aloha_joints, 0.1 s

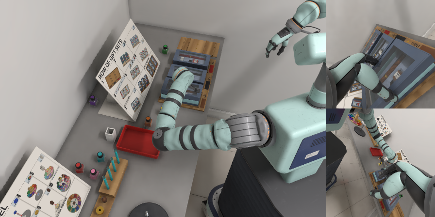R joints 154 70 -129 124 -33 42 124, 358 -78 328, 0 0 -100, 9 100 0, 23, tips 12 15 105, 13 64 106, 5 36 62. L joints 36 52 -27 108 71 -79 27, 528 237 68, 9 12 -99, -81 58 0, 81, tips 13 13 102, 18 -91 104, 3 -89 105. Torso joints 239. Base. Camera -332 653 1142, 57 -21 -79, -35 -94 0
[0.621, 0.913, -0.473, 1.882, 1.233, -1.372, 0.472, 1.00, 0.013, 0.013, 0.102, 0.018, -0.091, 0.104, 0.003, -0.089, 0.105, 2.681, 1.218, -2.243, 2.169, -0.572, 0.741, 2.161, 0.28, 0.012, 0.015, 0.105, 0.013, 0.064, 0.106, 0.005, 0.036, 0.062, 0.239, 0.000, 0.000, 0.000]

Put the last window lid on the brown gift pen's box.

[0.616, 0.916, -0.470, 1.881, 1.234, -1.366, 0.465, 0.93, 0.013, 0.006, 0.104, 0.017, -0.079, 0.107, 0.004, -0.085, 0.105, 2.682, 1.218, -2.243, 2.170, -0.572, 0.741, 2.161, 0.28, 0.013, 0.014, 0.105, 0.013, 0.064, 0.106, 0.005, 0.036, 0.062, 0.239, 0.000, 0.000, 0.000]
